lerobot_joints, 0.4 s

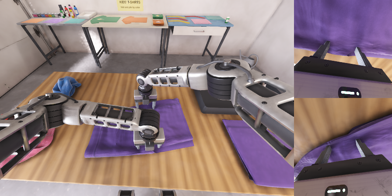R joints 80 0 -113 56 94 -66 -127, 499 8 18, 0 0 -100, 7 -100 0, 79. L joints 61 15 -97 109 58 -86 100, 287 -7 18, 0 0 -100, 6 -100 0, 80. Torso joints 449. Base. Head 0 48. Camera 118 0 520, 67 0 -74, 0 -100 0
{"right_j1.pos": 80.0, "right_j2.pos": -0.1, "right_j3.pos": -112.6, "right_j4.pos": 56.2, "right_j5.pos": 94.2, "right_j6.pos": -65.8, "right_j7.pos": -126.5, "right_grip.pos": 72, "left_j1.pos": 60.8, "left_j2.pos": 14.9, "left_j3.pos": -97.4, "left_j4.pos": 108.7, "left_j5.pos": 58.4, "left_j6.pos": -85.9, "left_j7.pos": 100.5, "left_grip.pos": 73, "t1.pos": 448.7, "forward.pos": 0.0, "left.pos": 0.0, "turn_left.pos": 0.0, "pan.pos": 0.1, "tilt.pos": 48.1}

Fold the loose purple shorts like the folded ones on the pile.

{"right_j1.pos": 79.4, "right_j2.pos": -0.5, "right_j3.pos": -112.6, "right_j4.pos": 55.3, "right_j5.pos": 94.1, "right_j6.pos": -65.6, "right_j7.pos": -127.0, "right_grip.pos": 72, "left_j1.pos": 60.5, "left_j2.pos": 14.9, "left_j3.pos": -97.6, "left_j4.pos": 108.3, "left_j5.pos": 58.1, "left_j6.pos": -85.4, "left_j7.pos": 100.2, "left_grip.pos": 73, "t1.pos": 448.6, "forward.pos": -0.1, "left.pos": 0.0, "turn_left.pos": 0.0, "pan.pos": 0.1, "tilt.pos": 48.1}
